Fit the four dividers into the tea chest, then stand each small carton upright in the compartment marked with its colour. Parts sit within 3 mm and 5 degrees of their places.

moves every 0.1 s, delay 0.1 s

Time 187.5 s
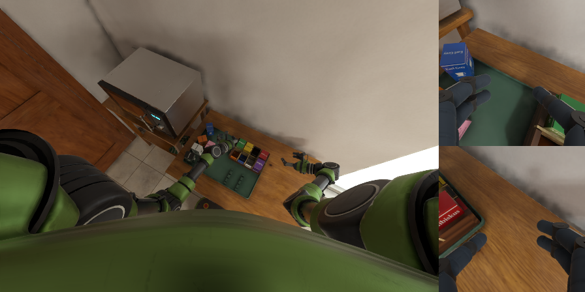C565 R612726334476569568594499533066t500458645i512541646m488541646e578649258 L513720369506564577600500492055t500537645i512464647m488465646e450652258 E505566

L445499546501486501500
L446500546501486501500
L447501544501486500500
L456507536501488500500
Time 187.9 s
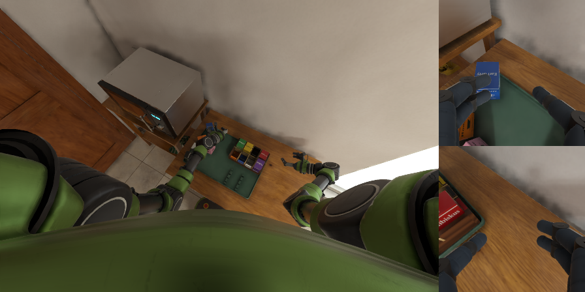C565 R612726334476569568594499533066t500458645i512541646m488541646e578649258 L496720384494563577600500507055t500537645i512464647m488465646e452652264 E505566

L467512526501491500500
L481512514
hold
hold
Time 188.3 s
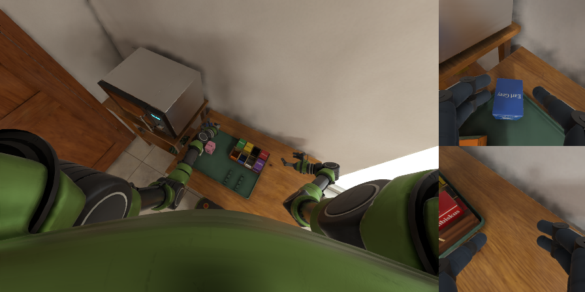C565 R612726334476569568594499533066t500458645i512541646m488541646e578649258 L486723392487563577599500517055t500537645i512464647m488465646e453651271 E505566

hold
hold
L499506500
L499512500
L499519500
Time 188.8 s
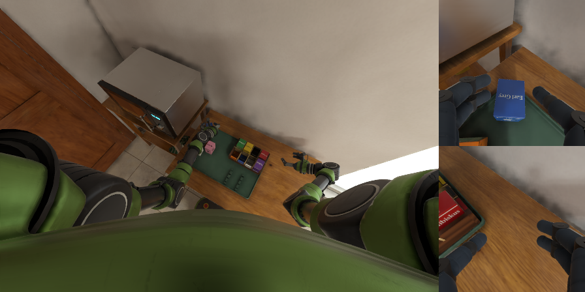C565 R611726334476569568594499533066t500458645i512541646m488541646e577649258 L485723392487563577599500517055t500537645i512464647m488465646e453650272 E505566

L499522499
L499522499
L499521499
L499515499
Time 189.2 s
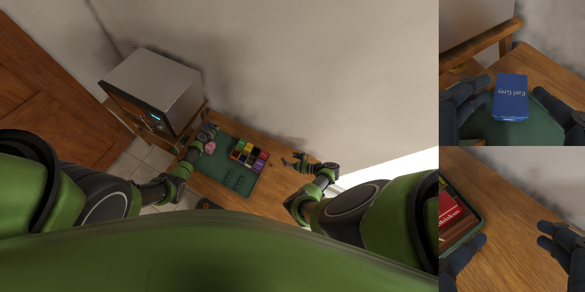C565 R612726334476569568594499533066t500458645i512541646m488541646e577649258 L485730393487563577599500517055t500537645i512464647m488465646e454649276 E505566

hold
hold
hold
L499499499
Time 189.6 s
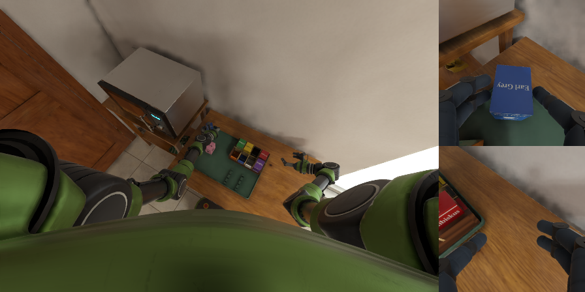C565 R612726334476569568594499533066t500458645i512541646m488541646e577649258 L485734392487563577599500517055t500537645i512464647m488465646e455649279 E505566

hold
Lt500495500i500505500m500505500
hold
Lt500495500i500505500
Lt500495500i500505500m500505500
Lt500495500i500505500m500505500
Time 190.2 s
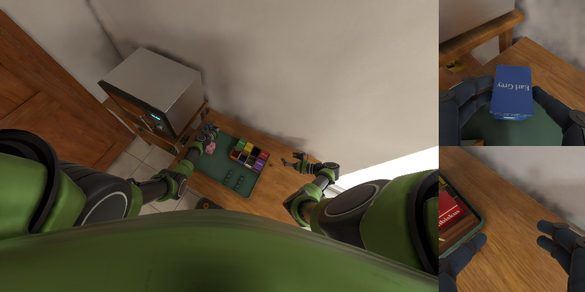C565 R611726334476569568594499533066t500458645i512541646m488541646e577649258 L485734392487563577599500517046t500532646i512469647m488469646e455649279 E505566

Lt500497500i500502500m500502500
Lt500495498i500504499m500503499
hold
L499490499t500493499i500505499m500505499
L500475499t500494499
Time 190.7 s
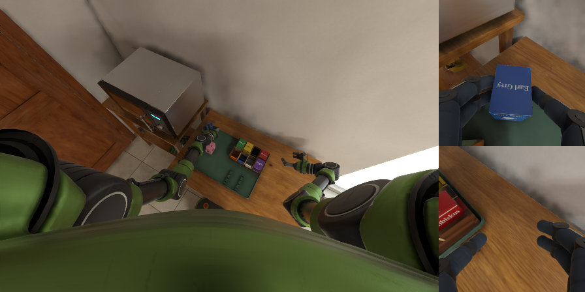C565 R612726334476569568594499533066t500458645i512541646m488541646e577649258 L485734392487563577599500517042t500530645i512471647m488470646e455649279 E505566

L500457499
L500444499
L502438495500501500500
L508438488500503500500
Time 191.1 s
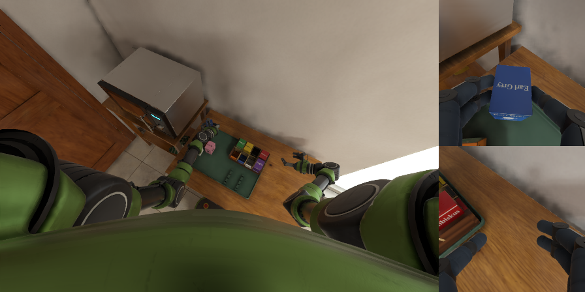C565 R612726334476569568594499533066t500458645i512541646m488541646e577649258 L486721393487563577599500517042t500529645i512471647m488471646e453650272 E505566

L519449477500507501500
L531464466500512501500
L541481457500516500500
L546491451500518500500
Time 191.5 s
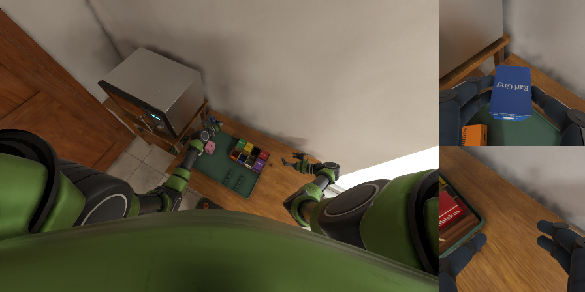C565 R612726334476569568594499533066t500458645i512541646m488541646e578649258 L492706386493563577600500509042t500529645i512471647m488471646e451652263 E505566

L548497449500519500500
L549499449500519500500
L549499450500519500500
L549499450500519499500
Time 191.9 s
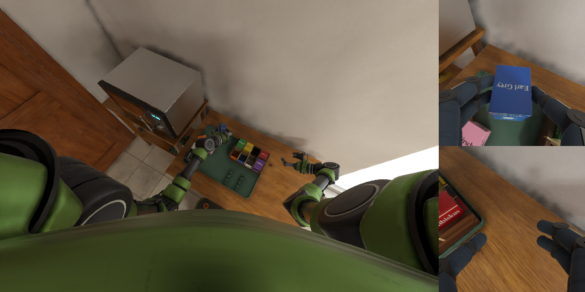C565 R612726334476569568594499533066t500458645i512541646m488541646e577649258 L508705370508563577599501489042t500529645i512471647m488471646e448652254 E505566

L549500449500519499500
L549500449500519500500
L549500449500519500500
L548501450500519500500
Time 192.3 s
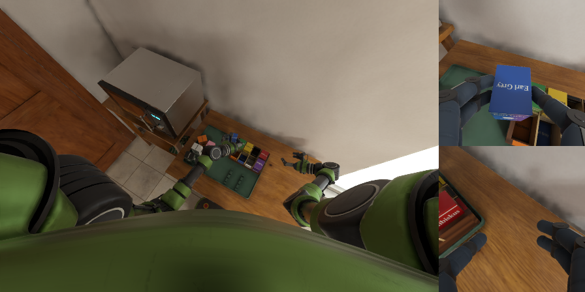C565 R612726334476569568594499533066t500458645i512541646m488541646e578649258 L524705355524563574595501469042t500529645i512471647m488471646e445652250 E505566

L544508455500518499500
L537520463500515499500
L526531473500511500500
L514537484
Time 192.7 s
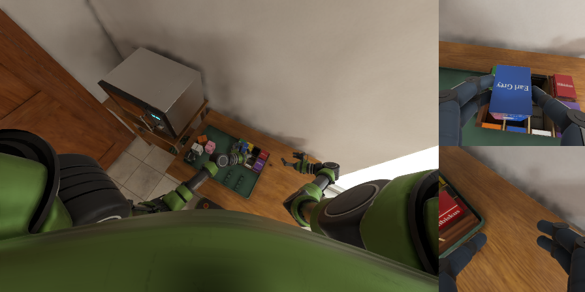C565 R611726334476569568594499533066t500458645i512541646m488541646e578649259 L538708341537563569588501452042t500529645i512471647m488471646e444652251 E505566

L505532492500503500500
hold
hold
L499502499
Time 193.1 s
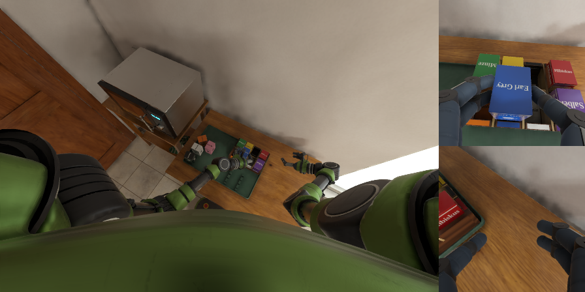C565 R611726334476569568594499533066t500458645i512541646m488541646e577649258 L541718338539563567586501449042t500529645i512471647m488471646e446652253 E505566

hold
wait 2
L499501499
L500503499501499499500
L500505499
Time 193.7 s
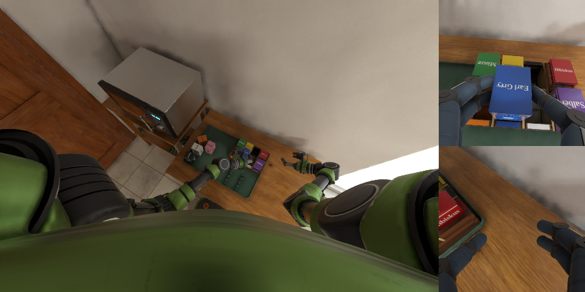C565 R611726334476569568594499533066t500458645i512541646m488541646e577649258 L541718338539563567586501449042t500529645i512471647m488471646e446652253 E505566

L499506499
L499506499
L499507499
L499507499
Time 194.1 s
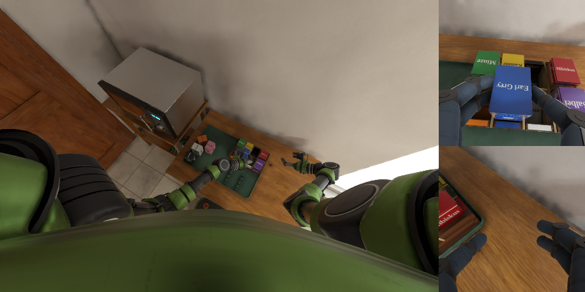C565 R611726334476569568594499533066t500458645i512541646m488541646e577649258 L541720338539562568586501449042t500529645i512471647m488471646e447652254 E505566

L499507499
L499507499
L499507499
L499507499
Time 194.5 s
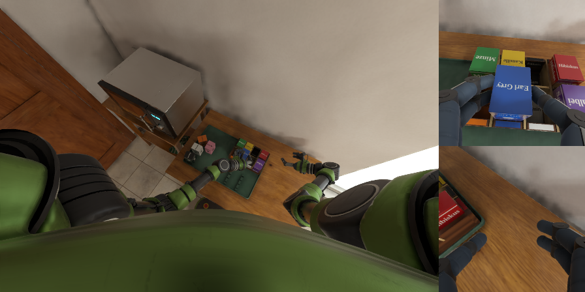C565 R611726334476569568594499533066t500458645i512541646m488541646e577649258 L541723338539562568586501449042t500529645i512471647m488471646e447652254 E505566

L499507499
L499507499
L499507499
L500507499
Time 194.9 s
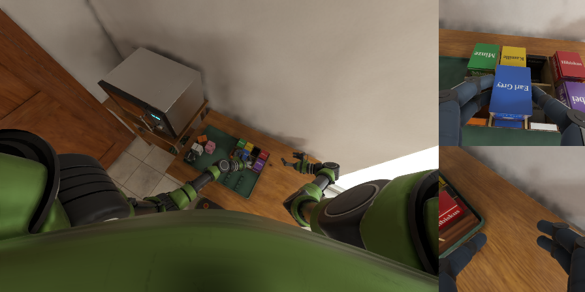C565 R611726334476569568594499533066t500458645i512541646m488541646e577649258 L541725338539562568586501449042t500529645i512471647m488471646e448652255 E505566

L499508499
L499508499
L499507499
L499507500
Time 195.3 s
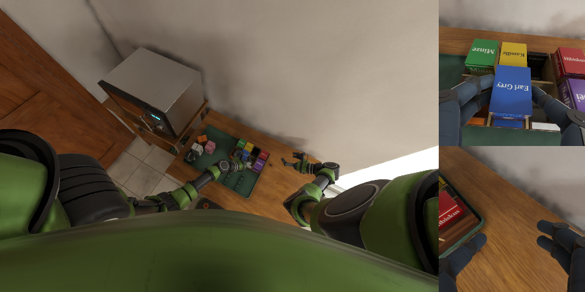C565 R611726334476569568594499533066t500458645i512541646m488541646e577649258 L541728338539562568586501449042t500529645i512471647m488471646e449652256 E505566

L500507500
L499507500
L499507499
hold
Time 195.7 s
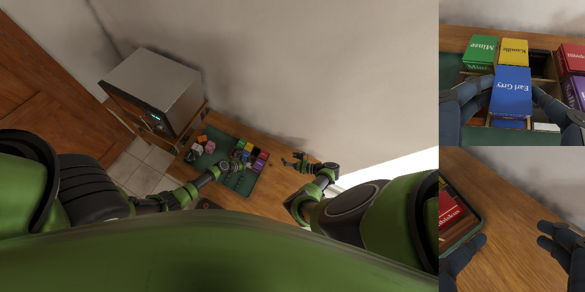C565 R611726334476569568594499533066t500458645i512541646m488541646e577649258 L541730338539562568586501449042t500529645i512471647m488471646e450652257 E505566

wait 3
L499499499t500497499i500504499m500503499
Lt500499500i500501500m500501500
L499498499t500501500i500499500m500499500
L499495500t500502500i500497500m500497500
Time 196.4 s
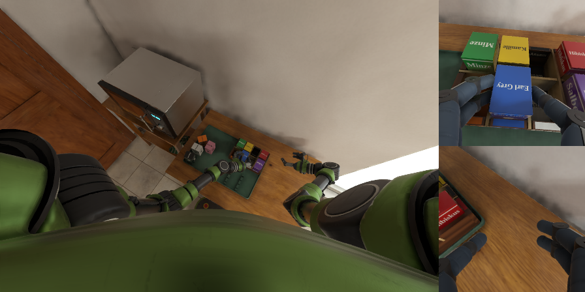C565 R611726334476569568594499533066t500458645i512541646m488541646e577649258 L541731338539562568586501449042t500530645i512471647m488470646e451652258 E505566

L499482502503501501500t500503500i500496500m500496500
L499469505507503503500t500504500i500496500m500496500
L499462511515508507500m500498500
L499463519524513511500
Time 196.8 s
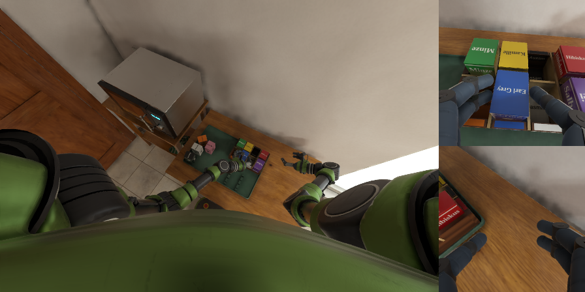C565 R611726334476569568594499533066t500458645i512541646m488541646e577649258 L541727339539561569586503449049t500533645i512467647m488467646e449652256 E505566

L498469524530517514500m500499500
L498473526534518516500t500501500
L499476525534519517500
L499479522534519517500
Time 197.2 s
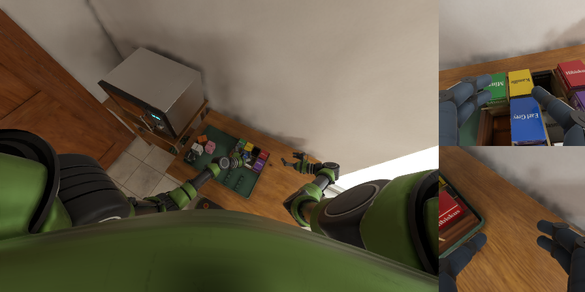C565 R611726334476569568594499533066t500458645i512541646m488541646e578649258 L541716346544545577575529440052t500535645i512466647m488466646e449652255 E505566

L500480520533520518500
L500481517533520518500
L500483515532521519500
L500485513532521520500
